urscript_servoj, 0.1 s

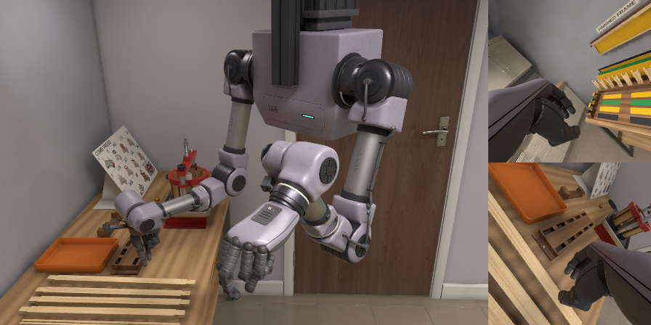R joints 6 3 85 -14 -108 115, 375 -339 85, 1 28 -96, -51 -83 -25, 31, tips 15 24 124, 23 70 125, 5 70 125, -11 40 67, -27 38 59. L joints 15 2 132 -1 -92 -1, 509 288 410, 29 7 -95, -96 0 -29, 22, tips 15 -28 124, 22 -66 126, 5 -65 125, -11 -40 66, -27 -37 60. Torso joints 785. Base. Camera 841 691 815, -61 -71 -36, -75 66 -3
servoj([0.0994, 0.0439, 1.4857, -0.2479, -1.8872, 2.0057]) # right
rq_move(173) # right
set_thumb([0.015, 0.024, 0.124]) # right
set_index([0.023, 0.070, 0.125]) # right
set_middle([0.005, 0.070, 0.125]) # right
set_ring([-0.011, 0.040, 0.067]) # right
set_little([-0.027, 0.038, 0.059]) # right
servoj([0.2590, 0.0345, 2.2985, -0.0229, -1.6125, -0.0222]) # left
rq_move(196) # left
set_thumb([0.015, -0.028, 0.124]) # left
set_index([0.022, -0.066, 0.126]) # left
set_middle([0.005, -0.065, 0.125]) # left
set_ring([-0.011, -0.040, 0.066]) # left
set_little([-0.027, -0.037, 0.060]) # left
set_torso([0.785])
set_base([0.000, 0.000, 0.0000])

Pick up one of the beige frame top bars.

servoj([0.1659, -0.0206, 1.2838, -0.4012, -1.8417, 2.2057]) # right
set_thumb([0.015, 0.023, 0.125]) # right
set_ring([-0.011, 0.040, 0.066]) # right
servoj([0.2595, 0.0356, 2.2982, -0.0208, -1.6128, -0.0208]) # left
set_base([0.000, 0.000, -0.0001])
